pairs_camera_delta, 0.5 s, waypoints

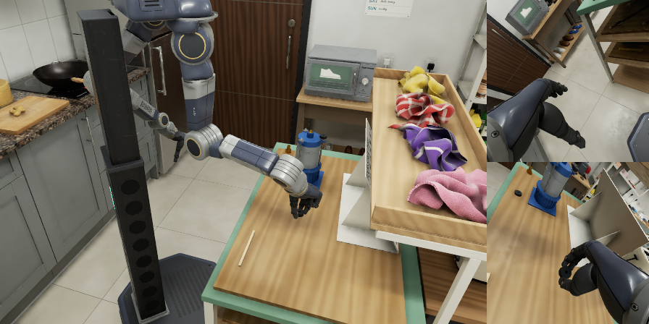R 171 151 1085, -2 85 52, 67 -38 64, 21, tips 15 29 124, 24 64 126, 6 65 125, -10 42 56, -22 42 51. L -266 -32 1657, -2 85 53, -72 36 -60, 96, tips 15 12 123, 21 -106 124, 4 -106 125, -13 -107 122, -28 -104 102. Base. Camera 1655, 2 -85 -53

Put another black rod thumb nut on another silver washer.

R: position x=+33 y=-166 z=+107 rotation rx=+0.4 ry=-3.5 rz=-2.2 grip=-15 thumb thumb_x=+0 thumb_y=+9 thumb_z=-2 index index_x=-1 index_y=-5 index_z=-1 middle middle_x=+0 middle_y=-4 middle_z=-1 ring ring_x=+0 ring_y=+0 ring_z=+0 little little_x=+0 little_y=+0 little_z=+0 | L: position x=+0 y=+0 z=+0 | base forward=+0 left=+0 turn_left=+0.0
